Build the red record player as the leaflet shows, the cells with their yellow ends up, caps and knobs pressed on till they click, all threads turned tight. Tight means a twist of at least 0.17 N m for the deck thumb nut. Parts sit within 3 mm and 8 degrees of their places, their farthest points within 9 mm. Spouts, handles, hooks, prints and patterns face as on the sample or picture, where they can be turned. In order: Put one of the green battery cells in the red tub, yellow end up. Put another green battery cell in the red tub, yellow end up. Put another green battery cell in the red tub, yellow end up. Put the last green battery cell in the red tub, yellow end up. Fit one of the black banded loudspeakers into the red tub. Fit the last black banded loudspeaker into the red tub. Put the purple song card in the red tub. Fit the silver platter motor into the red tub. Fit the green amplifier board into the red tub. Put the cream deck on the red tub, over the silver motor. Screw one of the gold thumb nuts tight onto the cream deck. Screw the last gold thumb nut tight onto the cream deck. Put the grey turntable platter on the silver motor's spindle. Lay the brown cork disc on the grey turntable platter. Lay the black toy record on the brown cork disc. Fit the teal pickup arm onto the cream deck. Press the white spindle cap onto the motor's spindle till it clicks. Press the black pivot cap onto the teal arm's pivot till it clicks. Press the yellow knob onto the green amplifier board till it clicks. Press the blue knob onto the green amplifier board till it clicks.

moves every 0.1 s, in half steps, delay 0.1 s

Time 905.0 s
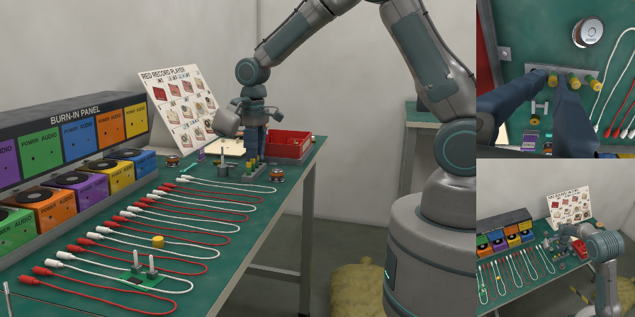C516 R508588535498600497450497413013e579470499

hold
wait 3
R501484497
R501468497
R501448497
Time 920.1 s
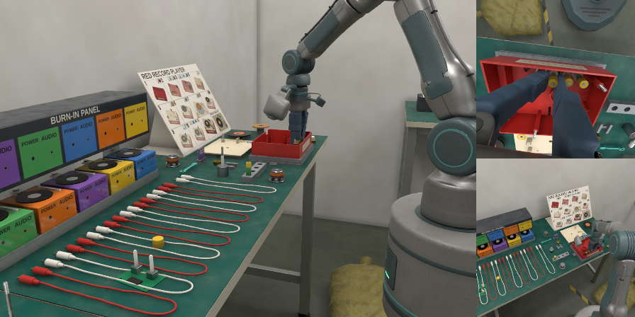C516 R544585575499600499450499413013e594469513

hold
hold
R501498497
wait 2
R501498497500500500510
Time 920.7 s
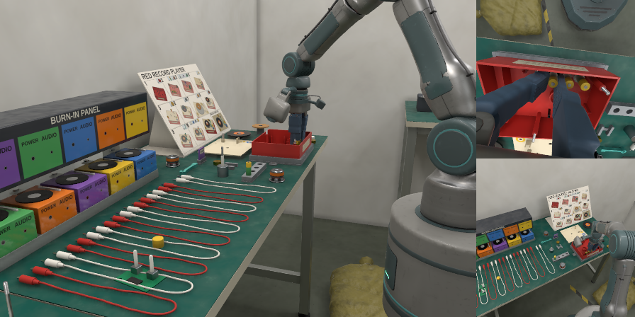C516 R544586575499600499450499413013e594469513

R501498497500500500505
hold
hold
hold
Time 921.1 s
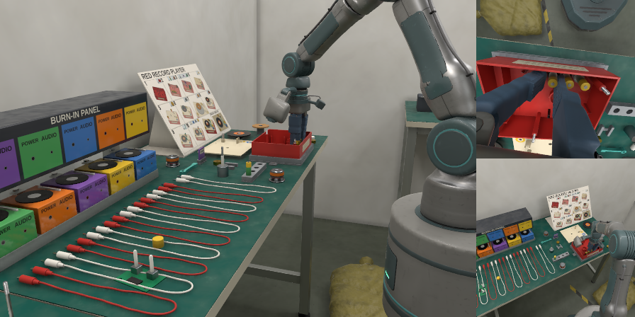C516 R544587575499600499450499413018e594469513

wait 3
R500490496
R500476496
R499454496
R497434493
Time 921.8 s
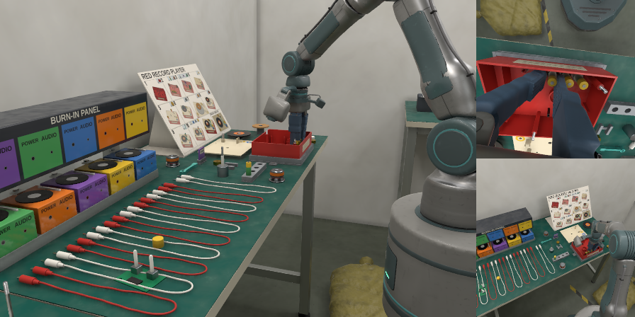C516 R544585574499600499450499413018e594469512

R483432472
R459450441
R441474418
R435488407
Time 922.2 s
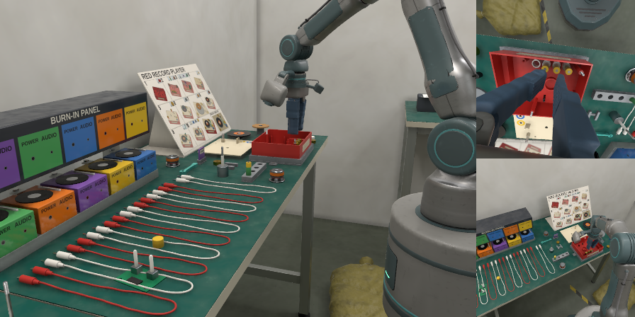C516 R541574571499600499450499413018e597465506

R434494406498500501500
R434496406
R434498406
R434498406
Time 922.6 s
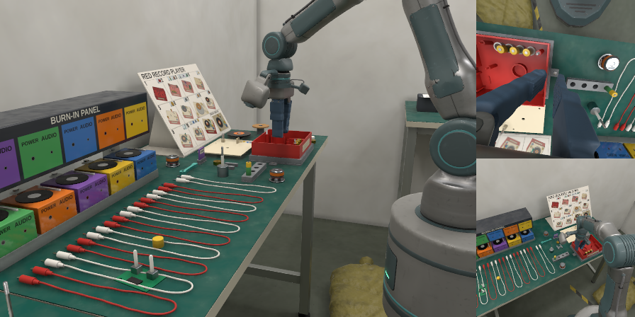C516 R526572550499600499450499413018e593464499

R433500406
R433500408496500501500
R437504413
R445508421
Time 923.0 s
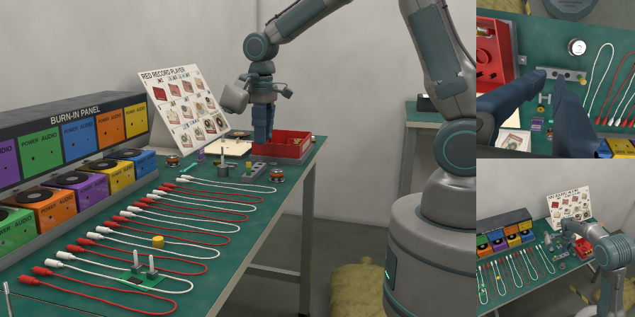C516 R512572532499600499450499413018e588465493

R457514440
R474520463
R489522483
R497520493
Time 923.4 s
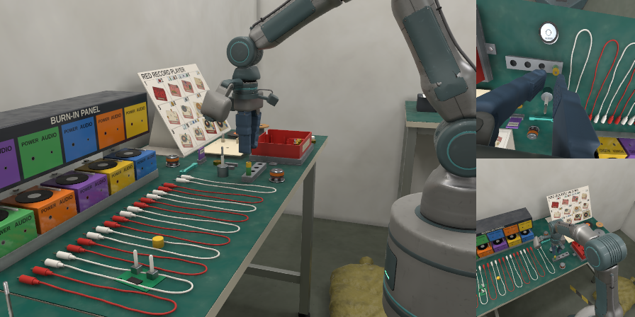C516 R503575519499600498450498413018e582467490

R499512498
hold
hold
R502496499
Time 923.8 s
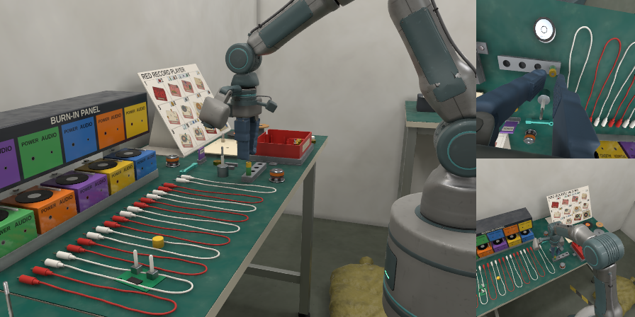C516 R502578518499600497450497414018e581467491

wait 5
R502502499500500500508
R501508497
R501520497
R501528497
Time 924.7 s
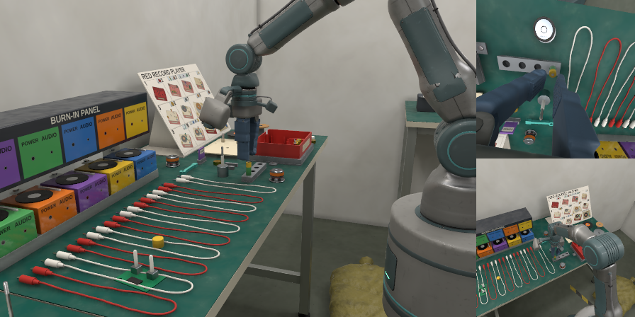C516 R502579518499600497450497414021e581468491

R502530499
R503524501
R503512501
hold
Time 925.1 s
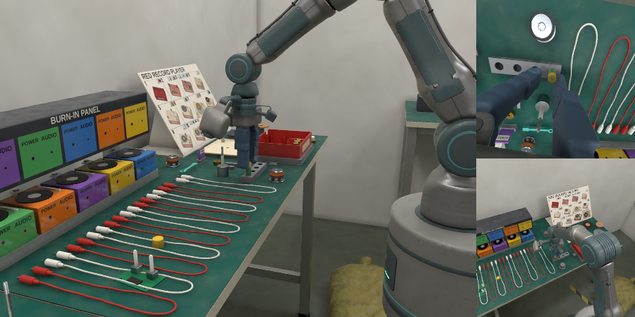C516 R502585518499600497450497414026e578469492

R502498499
hold
hold
R502498499501500502474
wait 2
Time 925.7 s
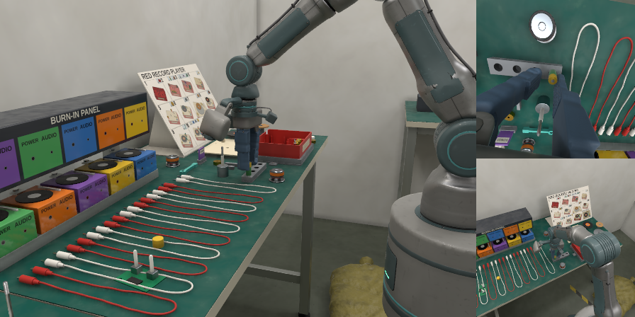C516 R502586518498600497450497414026e578469492

hold
hold
hold
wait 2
R502482499
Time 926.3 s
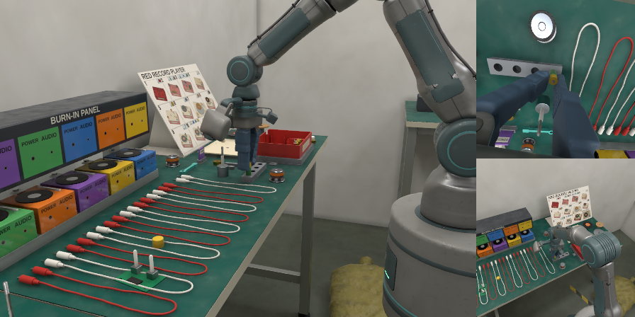C516 R502586518498600498450497414013e578469492

R500464500
R500440500
R502424499
R505404502
